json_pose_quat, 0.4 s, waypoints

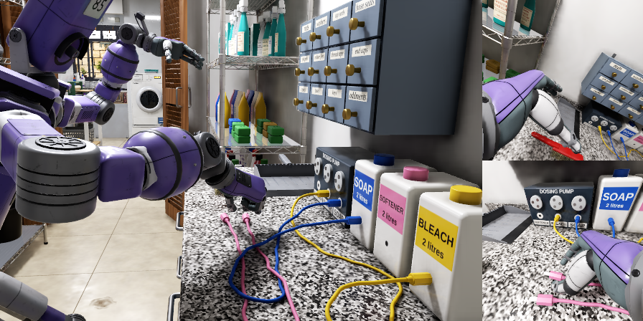R 535 -208 43, 15 56 -82, 97 -26 0, 22, tips 15 20 124, 15 72 125, 7 44 74, -10 40 66. L 499 276 388, 27 -81 -51, -95 -30 -2, 96, tips 15 12 123, 21 -106 124, 4 -106 125, -13 -107 122. Base. Camera 237 -1006 338, 33 92 -21, 94 -33 2
{"right": {"position": [0.535, -0.208, 0.043], "rotation": [0.185, -0.756, -0.581, -0.238], "gripper": 0.022, "thumb": [0.015, 0.020, 0.124], "index": [0.015, 0.072, 0.125], "middle": [0.007, 0.044, 0.074], "ring": [-0.010, 0.040, 0.066]}, "left": {"position": [0.499, 0.276, 0.388], "rotation": [0.284, 0.698, -0.519, 0.403], "gripper": 0.096, "thumb": [0.015, 0.012, 0.123], "index": [0.021, -0.106, 0.124], "middle": [0.004, -0.106, 0.125], "ring": [-0.013, -0.107, 0.122]}, "base": [0.000, 0.000, 0.000]}

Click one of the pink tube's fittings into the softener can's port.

{"right": {"position": [0.541, -0.202, 0.016], "rotation": [0.185, -0.756, -0.580, -0.239], "gripper": 0.014, "thumb": [0.016, 0.026, 0.124], "index": [0.015, 0.065, 0.125], "ring": [-0.010, 0.040, 0.065]}}
